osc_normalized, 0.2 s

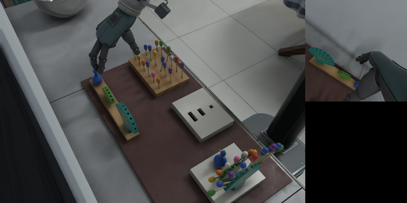R 695 -219 1062, -2 0 -100, 100 2 -2, 96, tips 15 -12 123, 24 105 124, 6 106 125, -10 40 66, -22 39 60. Base. Camera 905 301 1585, -32 -52 -79, -85 53 0

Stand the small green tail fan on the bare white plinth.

[0.047, -0.052, 0.020, -0.010, -0.018, -0.013, -1.00, 0.000, 0.000, 0.000, 0.000, 0.000, 0.000, 0.000, 0.000, 0.000, 0.000, 0.000, 0.000, 0.000, 0.000, 0.000, 0.000, 0.000, 0.000]
